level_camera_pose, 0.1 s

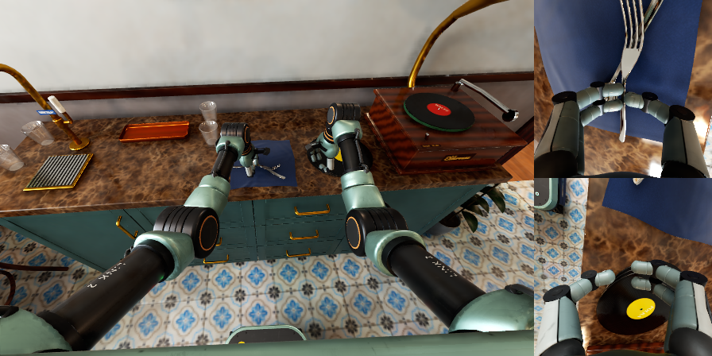R 189 587 535, -9 99 14, -38 -16 91, 20, tips 0 -19 129, 12 18 131, -12 18 130. L -52 632 564, 17 94 31, -5 32 -95, 0, tips 0 10 128, 12 -8 131, -12 -8 131. Base. Camera 1559, 0 78 62, 100 0 0
R547647384491599514462484591020t500500500i500500500m500500500 L487658391517594531495532405000t500500500i500500500m500500500 B500500500

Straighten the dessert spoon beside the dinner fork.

R541647385489598517475481595020 L479654390517594530497531405000t500498499i500504498m500504498
